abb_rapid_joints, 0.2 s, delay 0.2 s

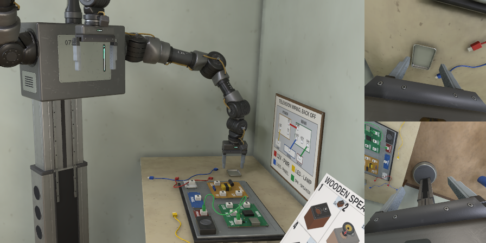R joints 151 14 -118 124 -46 42 -158, 373 -101 544, 0 0 -100, 0 -100 0, 110. L joints 66 70 -121 74 -45 0 -120, 306 666 48, -14 11 -98, -62 -78 0, 76. Torso joints 924. Base. Camera 1452 -747 640, -71 67 -21, 68 73 2
T_ROB_R: MoveAbsJ [150.7,14.1,-118.3,124.1,-46.1,42.5,-157.9], vmax, fine, tool0;
T_ROB_R: g_MoveTo 110.0;
T_ROB_L: MoveAbsJ [66.4,70.5,-121.3,74.0,-44.8,0.3,-120.2], vmax, fine, tool0;
T_ROB_L: g_MoveTo 75.7;
Set_torso [923.9];
Set_base [0.0,0.0,0.0];

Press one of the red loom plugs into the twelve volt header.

T_ROB_R: MoveAbsJ [150.6,14.1,-118.4,124.0,-46.1,42.5,-158.1], vmax, fine, tool0;
T_ROB_L: MoveAbsJ [71.1,72.6,-119.8,96.7,-59.2,-15.8,-105.1], vmax, fine, tool0;
T_ROB_L: g_MoveTo 45.1;
